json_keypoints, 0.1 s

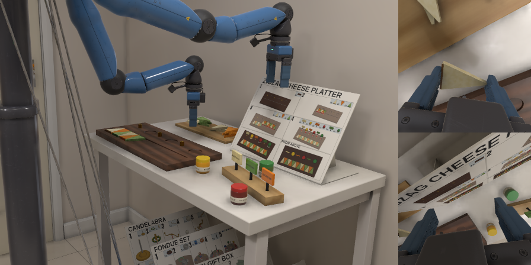R 716 -44 272, 0 0 -100, 0 -100 0, 94. L 514 261 69, 1 0 -100, -31 -95 0, 72. Base. Camera -23 -1486 520, 30 92 -26, 95 -30 2
{"right": {"points": [716.4, -44.1, 391.7, 716.3, 12.9, 271.7, 716.3, -101.1, 271.7]}, "left": {"points": [513.5, 261.0, 189.1, 499.7, 217.6, 68.9, 528.6, 304.9, 69.2]}, "base": [0.0, 0.0, 0.000]}

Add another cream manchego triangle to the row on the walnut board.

{"right": {"points": [716.2, -43.9, 391.8, 716.2, 13.1, 271.8, 716.2, -100.9, 271.8]}, "left": {"points": [471.0, 246.8, 187.7, 475.3, 202.3, 67.4, 465.5, 292.6, 68.0]}, "base": [0.0, 0.1, 0.000]}
